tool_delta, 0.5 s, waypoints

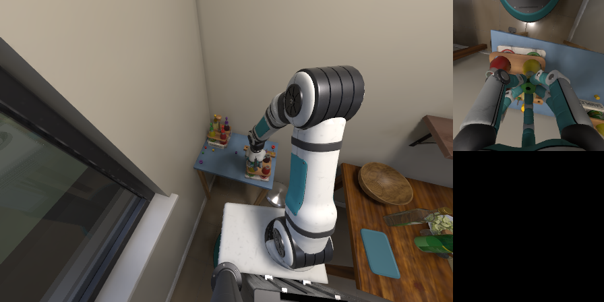R 165 780 436, 10 99 2, -50 3 87, 21, tips 0 -19 145, 17 -6 145, 11 15 145, -10 15 145, -17 -5 145. Base. Camera 945, 0 83 55, 100 0 0

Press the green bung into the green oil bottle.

R502500513500500500485t500513493i483506490m490483489r509484490l517507490 B500500500
